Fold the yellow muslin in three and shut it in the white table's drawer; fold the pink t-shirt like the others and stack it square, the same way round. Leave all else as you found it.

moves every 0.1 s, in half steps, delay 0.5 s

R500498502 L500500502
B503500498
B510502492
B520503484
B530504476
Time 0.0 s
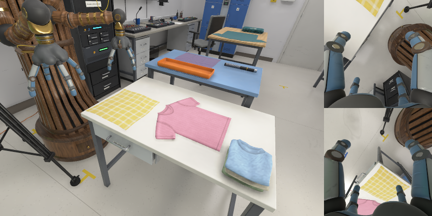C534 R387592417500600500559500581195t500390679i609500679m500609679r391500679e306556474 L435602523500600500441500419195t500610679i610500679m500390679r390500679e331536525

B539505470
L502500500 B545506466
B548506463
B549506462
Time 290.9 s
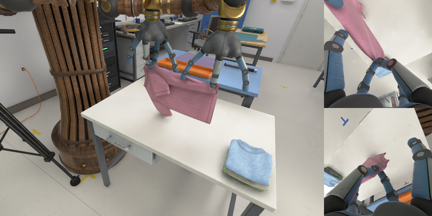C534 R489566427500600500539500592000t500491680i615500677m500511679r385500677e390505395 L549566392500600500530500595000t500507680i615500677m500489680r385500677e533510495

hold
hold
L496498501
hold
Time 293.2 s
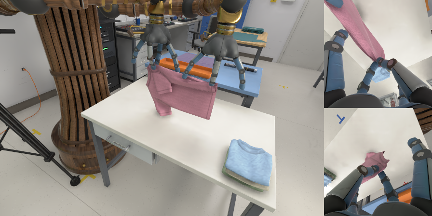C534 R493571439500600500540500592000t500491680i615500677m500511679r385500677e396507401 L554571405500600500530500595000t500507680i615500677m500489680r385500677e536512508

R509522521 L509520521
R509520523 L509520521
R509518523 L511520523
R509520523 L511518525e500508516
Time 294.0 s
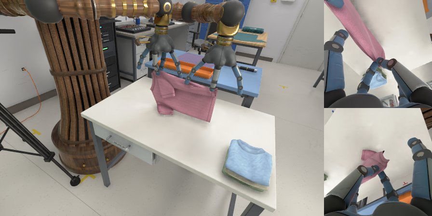C534 R498582449500600500540500592000t500491680i615500677m500511679r385500677e402514408 L559582414500600500530500595000t500507680i615500677m500489680r385500677e536519517

R509520523e515506524 L511518523
R509518523 L509518523
R509518523 L509518523
R509518521 L509516521
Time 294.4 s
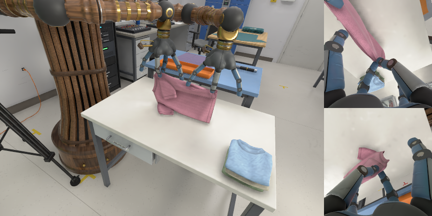C534 R501587454500600500540500592000t500491680i615500677m500511679r385500677e405517412 L562587420500600500530500595000t500507680i615500677m500489680r385500677e536521521

R509518521 L509516519
R507514519 L508514517
R506510515 L506510515
R504508512 L504508514
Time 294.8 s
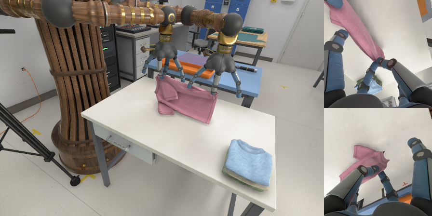C534 R504592459500600500540500592000t500491680i615500677m500511679r385500677e408519417 L564592425500600500530500595000t500507680i615500677m500489680r385500677e536524525

R501506508 L501506510
R499504504 L499502506
hold
hold
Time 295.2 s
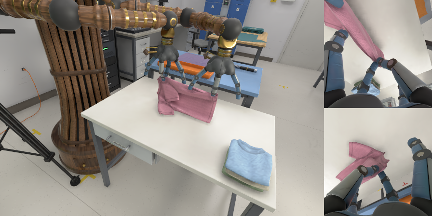C534 R506597463500600500540500592000t500491680i615500677m500511679r385500677e410521421 L567596429500600500530500595000t500507680i615500677m500489680r385500677e536527529

hold
R498498502
L498498500
R496498501
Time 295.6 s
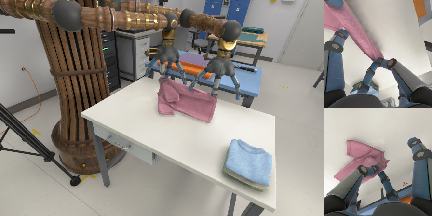C534 R508598465500600500540500592000t500491680i615500677m500511680r385500677e411522423 L568598431500600500530500595000t500507680i615500677m500489680r385500677e535528530

R494498497502500498500 L495498497502500498500
R493500493504500497500 L493498493504500497500
R490500489506500497500 L491500491506500497500
R490502489508500497500 L490502489506500497500e502490473
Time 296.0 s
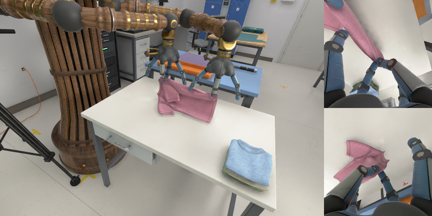C534 R508598465500600500540500592000t500491680i615500677m500511680r385500677e411522423 L568598431500600500530500595000t500507680i615500677m500489680r385500677e535528530

R490502487507500495500 L490502485505500495500e502488471
R488504485507500495500 L490502485507500495500e501496466
R488506484509500495500 L488504484509500495500
R487508482509500495500 L487506482509500493500
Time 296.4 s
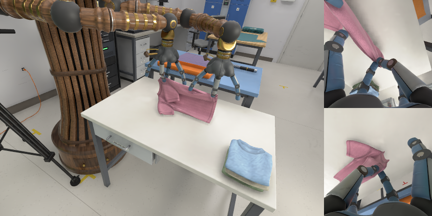C534 R507599464501600501539498592000t500491680i615500677m500511680r385500677e410523421 L567598430501600501530498595000t500507680i615500677m500489680r385500677e536528529

R485508482509500495500 L486506484509500493500
R486506484509500495500e480512474 L486506484509500495500
R488508485511500494500 L488506484509500495500
R490510485511500494500 L490508485511500492500
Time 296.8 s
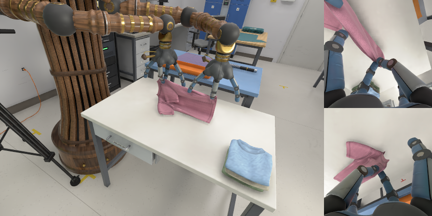C534 R505600461504600507539492592000t500491680i615500677m500511680r385500677e406525415 L566600427504600507530493595000t500507680i615500677m500489679r385500677e536525523

R488512485511500494500 L488510485511500492500
R488512484511500492500 L488510485511500492500
R488514485513500492500 L488512485511500494500
R488514487513500494500 L488514485511500494500
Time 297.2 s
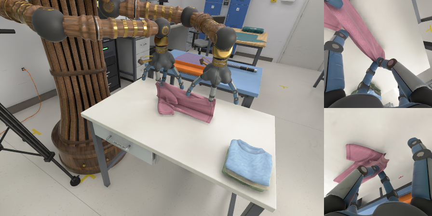C534 R503602457508599514539484591000t500491679i615500677m500511680r385500677e401528407 L564602423508599514529484594000t500507680i615500677m500489679r385500677e536525516

R488514485511500494500 L490514485511500492500
R488514487511500492500 L490514485511500492500
R490514487511500492500 L488514487511500492500
R490514485511502494500 L490512487511500492500
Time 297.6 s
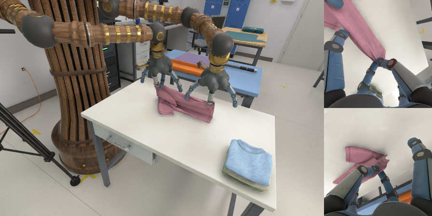C534 R501605454513597522538475589000t500492679i615500677m500511680r385500677e395533401 L562604420513597522528475593000t500507680i615500677m500489679r385500677e535524507

R488514487511500494500 L490512487511500492500
R490514487511500492500 L490512487511500492500
R490512489509500493500e478522489 L488512487509502495500
R490514487509500495500 L488512487509500495500e484506458
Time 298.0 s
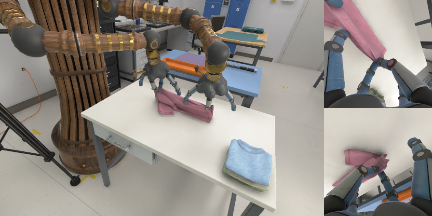C534 R500608451517593531536465586000t500492679i615500677m500511680r385500677e388540396 L560608417517594531527466590000t500507680i615500677m500489679r385500677e534525498

R490514487509500495500 L490512489509500493500e484506456
R490514487509500495500 L490514487509500493500e482510458
R490514489509500495500 L488514487509500495500
R490512487509500495500 L490512489509500495500
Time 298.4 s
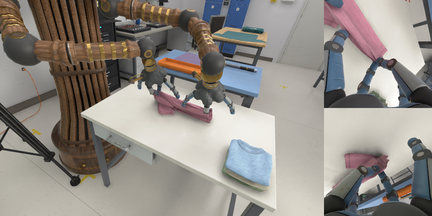C534 R498612448522590539535456583000t500492679i615500677m500512680r385500677e382547392 L559611414522590539525457587000t500507680i615500677m500489679r385500677e532526489

R488514489509500495500 L490512489509500495500
R490514489509500495500 L490512487507500495500
R490514489507502495500 L490512489507502495500
R490512487507502495500 L490512489507502495500
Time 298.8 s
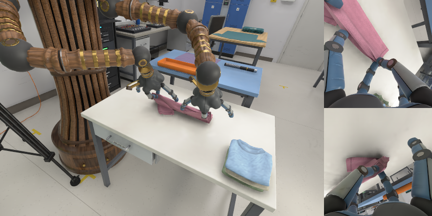C534 R496615445525586545533449579000t500492679i615500677m500512680r385500677e377552390 L557615411526586545523449583000t500507680i615500677m500489679r385500677e529528480

R490512489505500495500 L490512489505500495500
R490512487506500497500 L490512489505500495500
R490514489506500497500 L490512489505500495500
R490514489506500497500 L490512487505500495500
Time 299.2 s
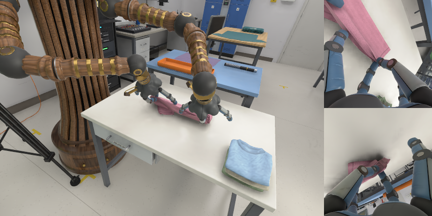C534 R495618443528581551530442575000t500492679i615500677m500512680r385500677e372558389 L555618408528581551521443580000t500507680i615500677m500489679r385500677e525530473

R490510489504500497500 L490510487
R490508489504500497500 L490506489504500497500
R490506489504500497500 L491504491504500497500
R490504489 L491502491
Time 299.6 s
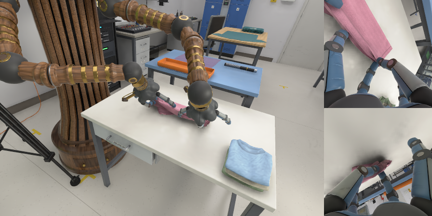C534 R493621440531578555529437572000t500492679i615500677m500512680r385500677e368563389 L554621406531578555519438576000t500507680i615500677m500489679r385500677e522533466

R493500493 L493500491
R493500495 L493500493
R493500495 L493500495
R493498495 L495498495
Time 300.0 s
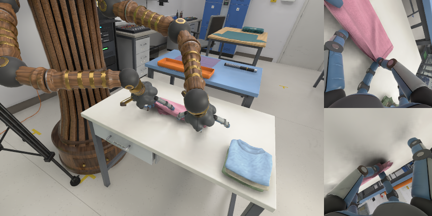C534 R492624437532575558528434570000t500492679i615500677m500512680r385500677e365566389 L552624403533575558518435574000t500507680i615500677m500489679r385500677e518535461

R495498495 L495496497
R495498497 L496496499
hold
hold
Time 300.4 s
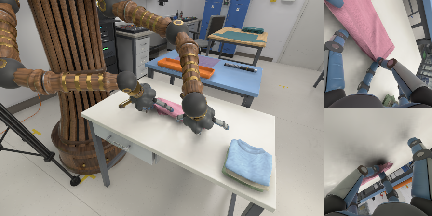C534 R491625435533574558527433569000t500492679i615500677m500512680r385500677e363567388 L551625401533574558517435574000t500507680i615500677m500489679r385500677e516537458

hold
Rt500526482i501500500m500462471r499500499 Lt500472480i501500500m500537472r499500500
Rt500515489i511500495m500474481r489500495 Lt500484487i511500495m500524482r489500495
Rt500497497i517500491m500496494r479500489 Lt500506498i520500489m500503494r478500488
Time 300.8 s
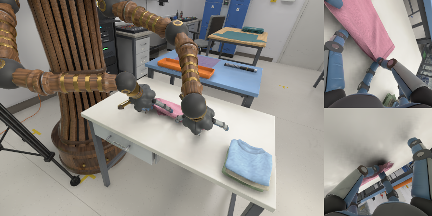C534 R490625434533574558528433569000t500492679i615500677m500512680r385500677e363568388 L551625400533574558517435574000t500507680i615500677m500489679r385500677e515537457

Rt500487500i521500487m500508498r478500486 Lt500515501i521500487m500491500
Rt500487501i516500489m500510500r481500485 Lt500513500i516500489m500489501r484500489
Rt500489501i514500489m500511502 Lt500509500i513500490m500488503r488500490
Rt500497500m500505501r489500491 Lt500502499m500495501
Rm500501500 Lt500499500
Rt500502500m500499500r495500496
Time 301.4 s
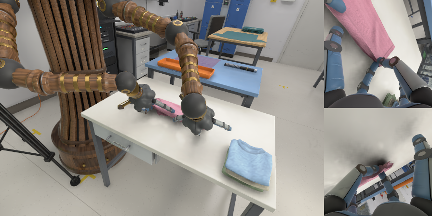C534 R490625434533574558528433569002t500490677i628500671m500511678r369500669e362568388 L551625400533574558517435574001t500511678i630500670m500490676r369500669e515537457

Ri501500499r497500497
Rr499500499
hold
hold
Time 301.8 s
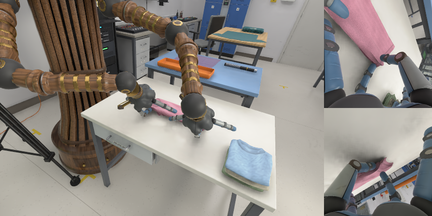C534 R490625434533574558528433569024t500478679i644500659m500522679r358500661e362568388 L551625400533574558517435574024t500522679i644500659m500479679r355500658e515537457

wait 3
R496498499 L496496499
R495498497 L495496497
R493496495 L493496493
R493494491e501494496 L491494491
R490492487e497492492 L488490487
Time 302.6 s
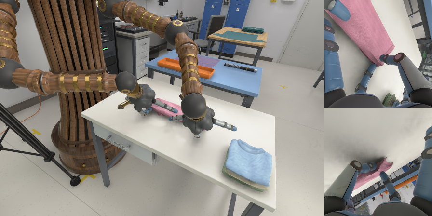C534 R490625434533574558528433569021t500480678i646500657m500521679r354500657e362568388 L551625400533574558517435574022t500521679i644500659m500479679r354500657e515537457

R488488485 L488488485
R488486484 L488486484e480496472
R487484482 L486484484
R485482480494500503500 L485480482496500503500
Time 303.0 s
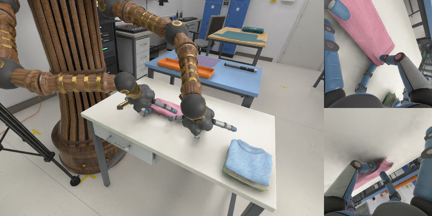C534 R489625433533574558528433569021t500480678i646500657m500521679r354500657e362568388 L550625398533574558517435574022t500521679i644500659m500479679r354500657e514537456

R483478482491500505500 L485478482491500505500
R482472484489498506500 L485474480487500508500
R481470482487498506500 L485470480487500508500
R479468483487500508500 L487466482487500508500
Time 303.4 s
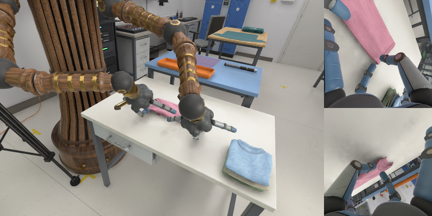C534 R487623429533574558528433569021t500480678i646500657m500521679r354500657e360566386 L548622394533574558517435574022t500521679i644500659m500479679r354500657e512536453

R479468483487500508500 L488466487487500508500
R478470485487502510500e504456485 L493468495485498506500
R478472489485504510500 L498468500485496506500
R477474491485502510500 L499466506483494508500e522484531
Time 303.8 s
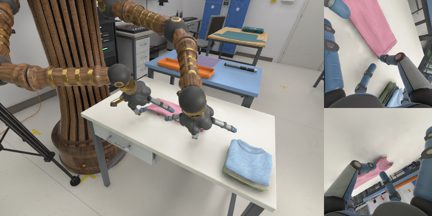C534 R484618424530579553529440574021t500480678i646500657m500521679r354500657e358561382 L545618390530580553520441578022t500521679i644500659m500479679r354500657e513533453

R473476492484502512500 L497468506481494509500e525484533
R469476496484504512500 L499468508481494509500
R467476498484504512500 L499468510483494508500
R465476497484504512500 L500464512483494508500
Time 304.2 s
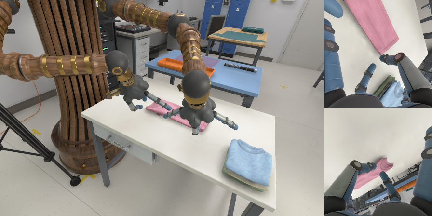C534 R479612420525586544534450579021t500480678i646500657m500521679r354500657e357553379 L543611386525586544522451584022t500521679i644500659m500479679r354500657e517529457

R462478501485504512500 L500466514481492509500
R462478503485504510500e501460494 L502468516483494508500
R464480503485504510500 L502470518485494508500
R468484504487504510500 L502472518485494508500
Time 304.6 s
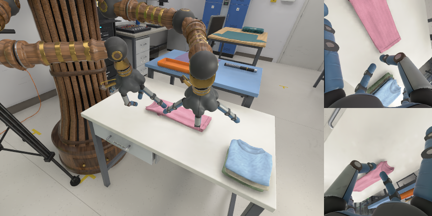C534 R473607418519593532540463584021t500480678i646500657m500521679r354500657e357544376 L543605387518593532521464591022t500521679i644500659m500479679r354500657e523525467

R473488506489502510500 L502478518489496506500
R478492505493500507500 L502484514492498503500
R486494504497500505500 L499490510494498503500
R492496501 L499492504
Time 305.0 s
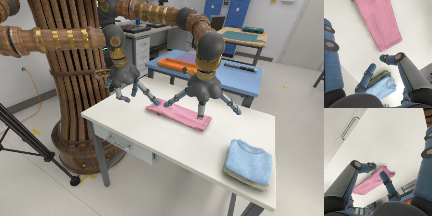C534 R465602418512597520546477586021t500480678i646500657m500521679r354500657e357535374 L543598390512597520518478596022t500521679i644500659m500479679r354500657e528523479

hold
hold
hold
R494498501 L497500506500498500500t500503500m500497500
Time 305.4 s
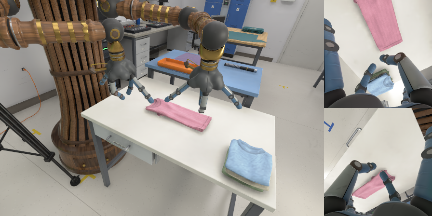C534 R460600418507599513548485586021t500480678i646500657m500521679r354500657e357529373 L544594393508599513516486598022t500521679i644500659m500479679r354500657e532523488

R486498498498502500500 L495500511500496500500t500509500m500492500
R475498495 L492500515498490500500t500514500m500487500
R467496494498502500500 L491502519496486501500t500516500m500484501e504506518
R458494492498504502500 L490506528496482501500e506510527
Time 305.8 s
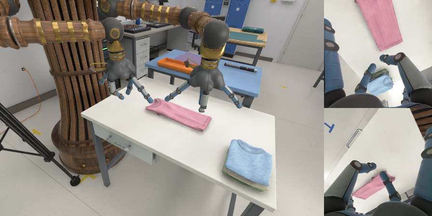C534 R459600418507599513549486586021t500480678i646500657m500521679r354500657e357529373 L544594393507599512516487598022t500521679i644500659m500479679r354500657e532524489

R453494492496506503500 L488508532496478501500t500505500m500493500e506514531
R450496491496506503500e468490488 L487510536494476503500
R450494489496504503500 L487510538494474503500
R448494487496504503500 L487510538494472501500
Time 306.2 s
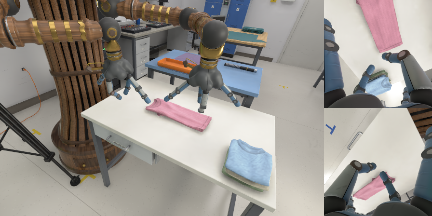C534 R456600417507599511549487586021t500480678i646500657m500521679r354500657e355529372 L543594395506599511510488599043t500532679i644500659m500470678r354500657e532524491

R448496489499506504500 L485514536496472501500
R448494489499506504500 L485516534496472503500
R448494489496504503500e462488491 L486516532494472503500
R448496489496504503500e460486491 L486516532494472501500
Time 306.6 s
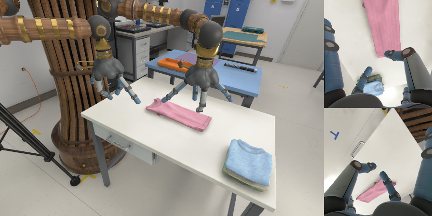C534 R446599415506599508553490584021t500480678i646500657m500521679r354500657e347527369 L541597402504600508493492599060t500540679i644500659m500460679r354500657e534527500

R448496489497504505500 L484516532494472501500
R448494487497506505500 L484516530494474503500e498518533
R448494487497506505500 L484518528496474503500
R450494489496504503500 L483518526498474500500
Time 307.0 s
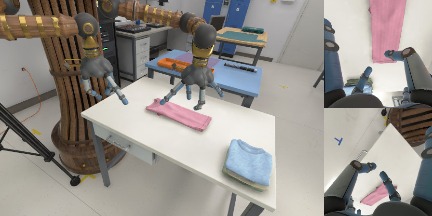C534 R435598412504600506557493582021t500480678i646500657m500521679r354500657e337526366 L538600410502600505471496596060t500540679i644500659m500460679r354500657e535532510

R452496490498504502500 L481522527500474500500
R458496492498504502500 L480524529500474500500
R465496493498504502500e476492499 L480526529500474500500
R473498496498502502500e486488500 L481526527500474500500
